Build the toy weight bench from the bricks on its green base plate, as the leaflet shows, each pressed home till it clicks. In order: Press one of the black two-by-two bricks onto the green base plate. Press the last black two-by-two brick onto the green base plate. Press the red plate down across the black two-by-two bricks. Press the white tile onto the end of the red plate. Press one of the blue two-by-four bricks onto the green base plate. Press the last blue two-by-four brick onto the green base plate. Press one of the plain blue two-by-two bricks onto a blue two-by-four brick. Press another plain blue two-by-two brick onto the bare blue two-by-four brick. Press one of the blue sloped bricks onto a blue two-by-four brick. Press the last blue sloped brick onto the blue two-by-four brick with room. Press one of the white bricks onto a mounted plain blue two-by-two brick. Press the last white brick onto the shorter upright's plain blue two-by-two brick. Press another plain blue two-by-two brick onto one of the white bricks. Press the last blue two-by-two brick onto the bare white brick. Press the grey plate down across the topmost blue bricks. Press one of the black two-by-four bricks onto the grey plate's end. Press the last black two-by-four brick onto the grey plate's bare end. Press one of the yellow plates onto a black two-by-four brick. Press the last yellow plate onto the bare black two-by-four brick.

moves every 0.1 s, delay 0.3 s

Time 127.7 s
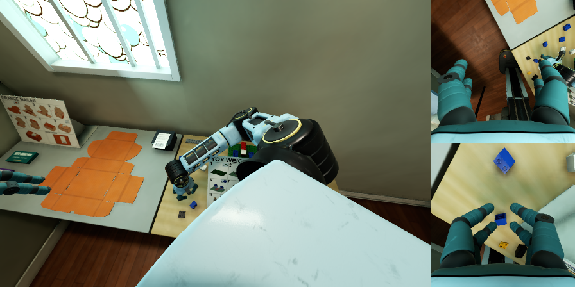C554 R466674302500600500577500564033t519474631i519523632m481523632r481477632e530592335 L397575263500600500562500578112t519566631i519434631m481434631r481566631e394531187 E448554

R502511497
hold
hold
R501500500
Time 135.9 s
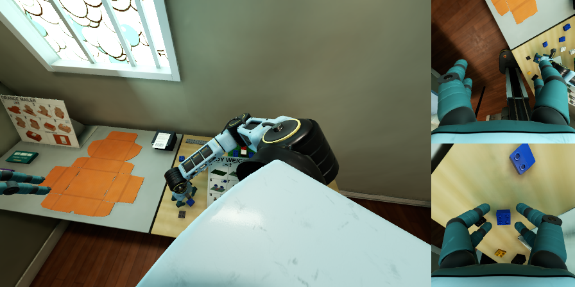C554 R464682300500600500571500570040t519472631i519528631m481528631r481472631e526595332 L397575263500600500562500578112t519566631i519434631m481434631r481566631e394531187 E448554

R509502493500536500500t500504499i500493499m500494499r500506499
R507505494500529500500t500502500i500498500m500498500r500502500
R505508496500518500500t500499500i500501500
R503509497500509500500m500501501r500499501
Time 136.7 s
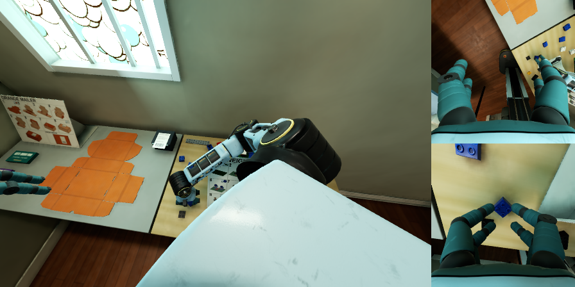C554 R468682296500600500600500508027t519478631i519521631m481522631r481478631e532600328 L397575263500600500562500578112t519566631i519434631m481434631r481566631e394531187 E448554

R500508500
R500516499
R500521499
R501519499t500504500i500496500m500495500r500506500
R501512499
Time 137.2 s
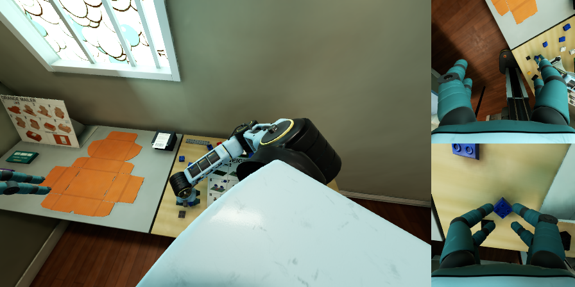C554 R468684296500600500600500507029t519477631i519522631m481522631r481478631e532600328 L397575263500600500562500578112t519566631i519434631m481434631r481566631e394531187 E448554

R501506500t500504500i500496500m500495500r500506500
R501502500t500504500i500496500m500495500r500506500
Rt500504500i500496500m500495500r500506500
Rt500504500i500496500m500495500r500506500
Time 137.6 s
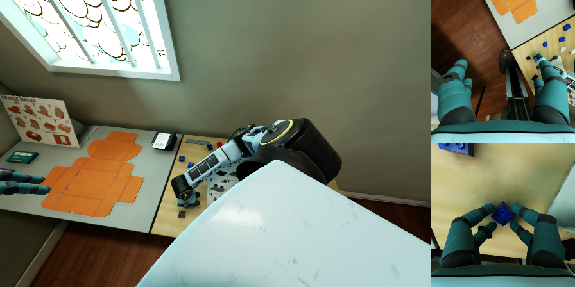C554 R468690296500600500600500507024t519480631i519520631m481519631r481482631e531602325 L397575263500600500562500578112t519566631i519434631m481434631r481566631e394531187 E448554

Rt500504500i500496500m500495500r500506500
Rt500504500i500499500r500501499
Rt500504499i500494498m500492497r500508497
Rt500512494i500480491m500480489r500520489
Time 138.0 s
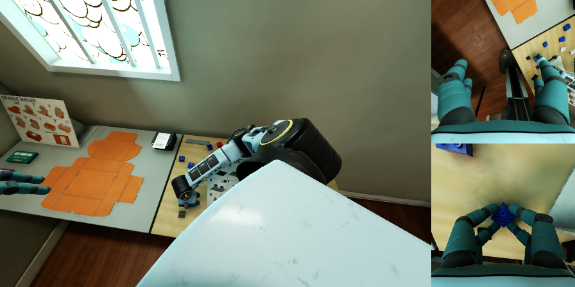C554 R468691296500600500600500507015t519485631i519516631m481514631r481488631e531602325 L397575263500600500562500578112t519566631i519434631m481434631r481566631e394531187 E448554

Rt500519490i500469483m500470481r500531481
Rt500520489i500468480m500469480r500531479
Rr500530480
R501491499t499518490i500469481
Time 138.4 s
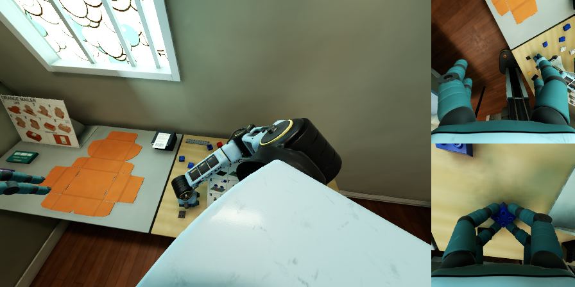C554 R468691296500600500600500507011t519488631i519514631m481511631r481491631e531602325 L397575263500600500562500578112t519566631i519434631m481434631r481566631e394531187 E448554

R501475499i500470482
R500463502t498517491
R500459507500498500500
R499463516500496500500
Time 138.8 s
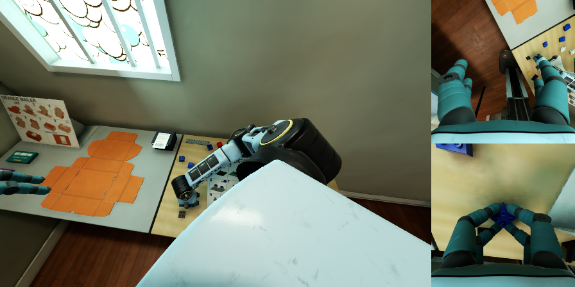C554 R468690296500600500600500507007t520490629i519512630m481509630r481492630e531602325 L397575263500600500562500578112t519566631i519434631m481434631r481566631e394531187 E448554

R497467528500494500500
R495472539500492499500
R494476548500492499500
R495481554500491499500
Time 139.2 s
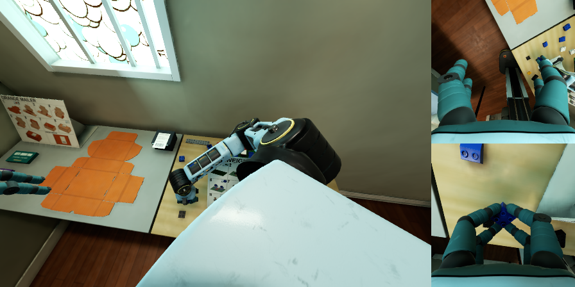C554 R468678298499600500600501509007t520490629i519512630m481509630r481492630e533598330 L397575263500600500562500578112t519566631i519434631m481434631r481566631e394531187 E448554

R498485559500491500500
R504490561500491500500
R510493561501491500500
R519496558501491500500
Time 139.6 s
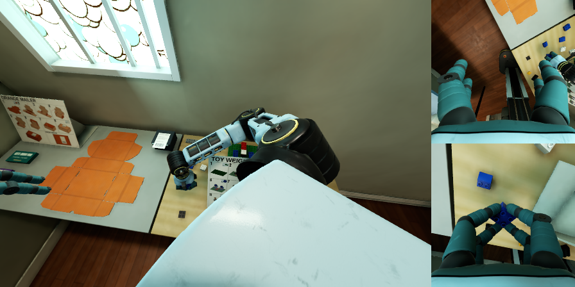C554 R466669313500600500598500518006t520490629i519512630m481509630r481492630e535590336 L397575263500600500562500578112t519566631i519434631m481434631r481566631e394532187 E448554

R528499555501491500500
R537502549501491500500t499516492m501471481r501530480
R545504543501491500500
R551506536500491500500
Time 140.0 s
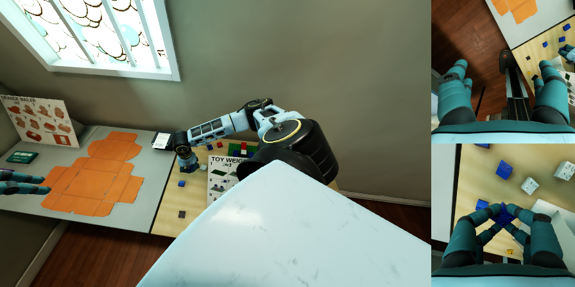C554 R469667333500600500596500529006t519490629i519512630m481509630r481492630e540584339 L397575263500600500562500578112t519566631i519434631m481434631r481566631e394531187 E448554

R556508530500491500500
R558510524500492500500
R560512520501492500500
R562513516501491500500
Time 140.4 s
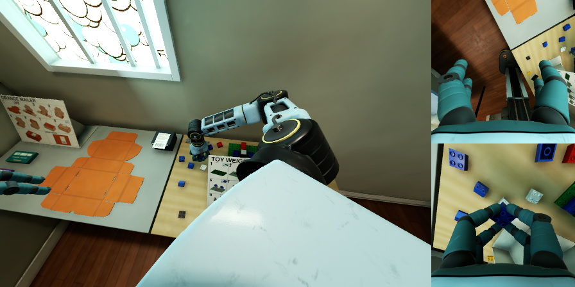C554 R482668349500600501592500539006t520491628i519512630m481509630r481492630e550577340 L397575263500600500562500578112t519566631i519434631m481434631r481566631e394531187 E448554

R563514513501491500500
R563513510500491500500i501470481m501471481r501530480
R564514508500491500500
R557513506500492500500
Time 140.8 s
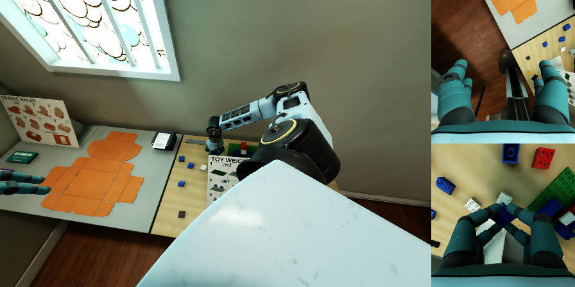C554 R502672357500600501588500548006t520491628i519512630m481509630r481492630e561570339 L397575263500600500562500578112t519566631i519434631m481434631r481566631e394532187 E448554

R545513504501494499500
R529513501
R514512499500498500500t498516492i501470481m501471481r501530480
R505509499500499500500i501470481m501471481r501530480
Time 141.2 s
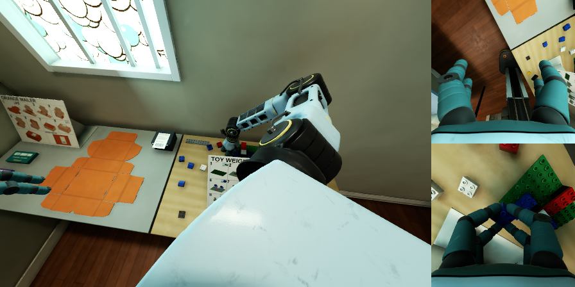C554 R523677360499600501582500557006t520490629i519512630m481509630r481492630e568564337 L397575263500600500562500578112t519566631i519434631m481434631r481566631e394532187 E448554

R501505499i501470481m501471481r501530480
Ri501470481m501471481r501530480
Ri501470481m501471481r501530480
R500499498i501469481m501471481r501530480
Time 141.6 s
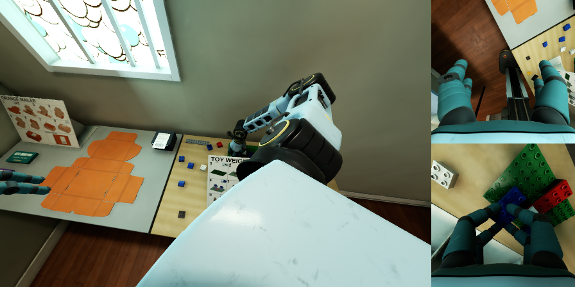C554 R530681361499600501580500560007t520490629i519512630m481509630r481492630e568564336 L396575263500600500562500578112t519566631i519434631m481434631r481566631e394532187 E448554

Ri502469481m502471482r502530480
Ri502469481m502471482r502530480
R500501499500500499500i502469481m502471482r502530480
R500502499i502469481m502471481r502530480
R499503499500501499500i502469481m502471481r502530480
R500504499i502469481m502471481r502530480
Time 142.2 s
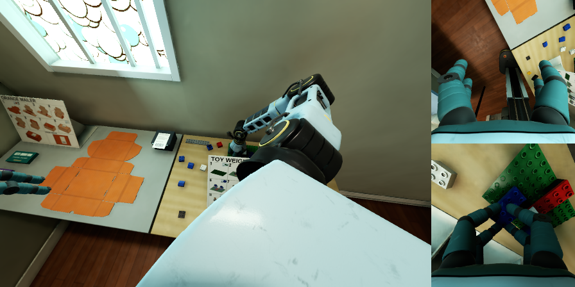C554 R531682361500600501580500560007t520490629i519512630m481509630r481492630e568564336 L397575263500600500562500578112t519566631i519434631m481434631r481566631e394532187 E448554

R500505499i502469480m502471481r502530480
R501507499t497516492i502469480m502471481r502530480
R500508499i502469480m502471481r502530480
R500510499i502469481m502471482r502530480
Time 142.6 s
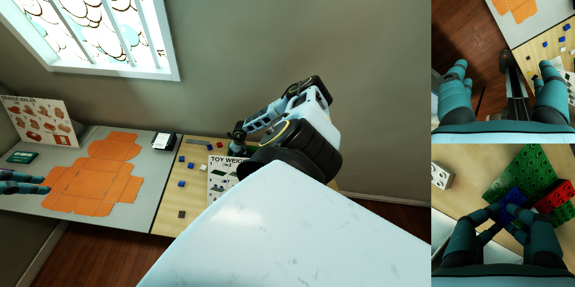C554 R530683361501600501580499559007t520490629i519512630m481509630r481492630e568566336 L397575263500600500562500578112t519566631i519434631m481434631r481566631e394532187 E448554

R500510499i502470481m502471481r502530480
Ri502470481m502471481r502530480
R500504499t499518491i500471482
R500500499
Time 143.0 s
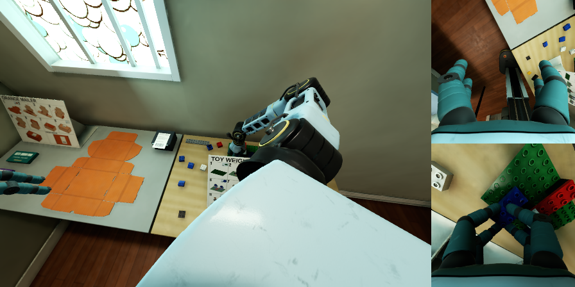C554 R531685362501600501581499559007t519489629i519512630m481509630r481492630e567567337 L397575263500600500562500578112t519566631i519434631m481434631r481566631e394532188 E448554

hold
R500500499
hold
hold
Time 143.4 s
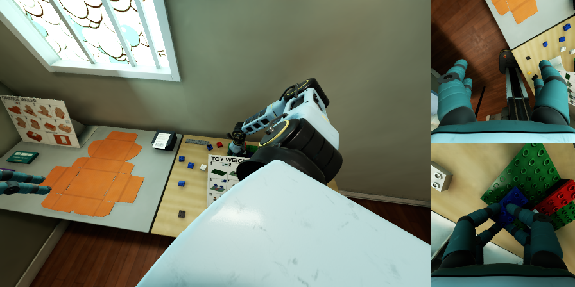C554 R531685362501600501581498559007t520490629i519512630m481509630r481492630e567567337 L396575263500600500562500578112t519566631i519434631m481434631r481566631e394532188 E448554

hold
hold
Rt499509496i500484493m500484492r500517492
R500499499t500500501i500501500m500501500r500501500
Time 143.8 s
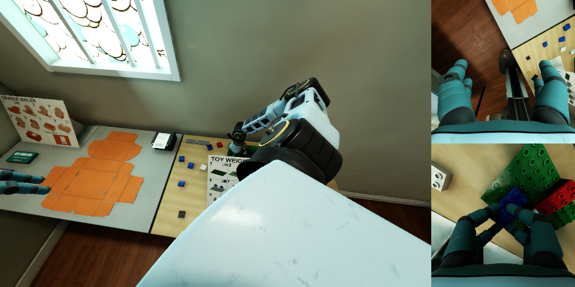C554 R530685361501600501580499559009t520489629i519514630m481510630r481491630e567567337 L397575263500600500562500578112t519566631i519434631m481434631r481566631e394532187 E448554

Rt500498500i500502500m500502500r500498500
R500498499t500496500i500503500m500504500r500496500
Rt500496500i500503500r500496500
R500495499
R500483499t500499500m500501500
R499470498500499500500i500499500
R493464496500493500500t499499500i500499500m500504500r500496500
R483467493500485500500t499493501i500505500m500508500r500491500
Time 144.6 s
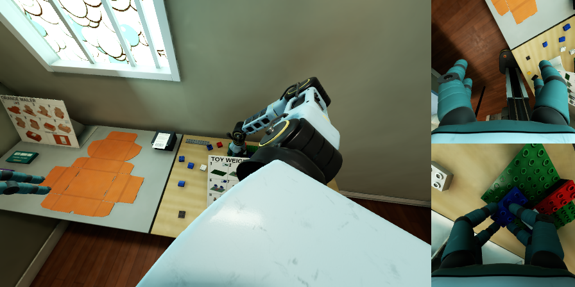C554 R530684361501600501580499559016t520485630i519517630m481514630r481487631e567567336 L397575263500600500562500578112t519566631i519434631m481434631r481566631e394531187 E448554

R466473489499472500500t499486502i500513501m500515501r500484501
R451479485499460500500t499487501r500487500
R441485482499451500500r500491500
R438491481500448500500i500504500
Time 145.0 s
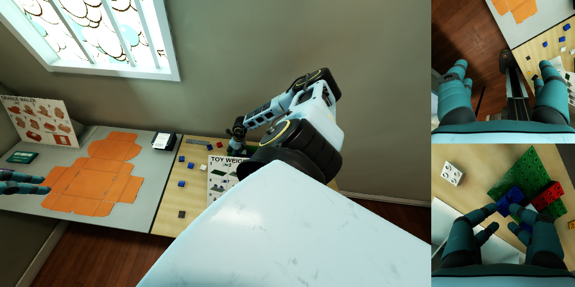C554 R528674360501600501576499565019t520483630i519518630m481517630r481483631e570560336 L397575263500600500562500578112t519566631i519434631m481434631r481566631e394531187 E448554

R438496481500448500500i500502500m500502500e471527509
R437499480500448500500
R438503479500448500500i500501500m500501500
R439507476500448500500
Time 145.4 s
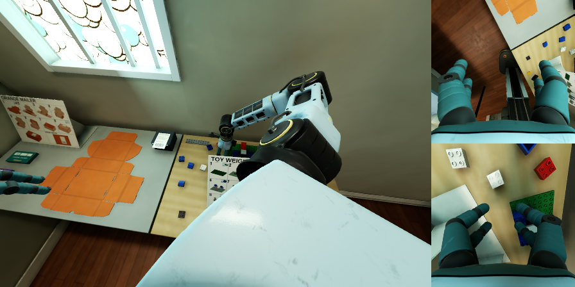C554 R511669355500600501535499594043t519470631i519529631m481529631r481470631e566564338 L397575263500600500562500578112t519566631i519434631m481434631r481566631e394532187 E448554

R440510472500448501500
R442512469500448501500
R444513465500447501500
R447514462500447500500
